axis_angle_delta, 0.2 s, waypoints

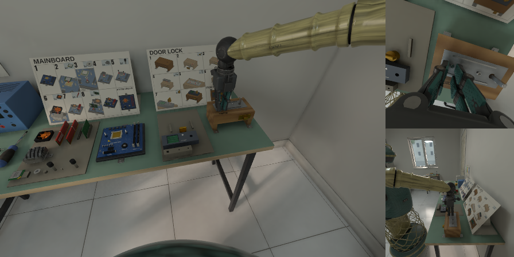R 772 -11 908, 0 -1 -100, 37 -93 1, 16. Camera 132 13 1343, 73 12 -68, 16 -99 0

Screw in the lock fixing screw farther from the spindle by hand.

position: 0.0 -0.1 1.0; rotation: 0.12 0.03 0.99 4.3
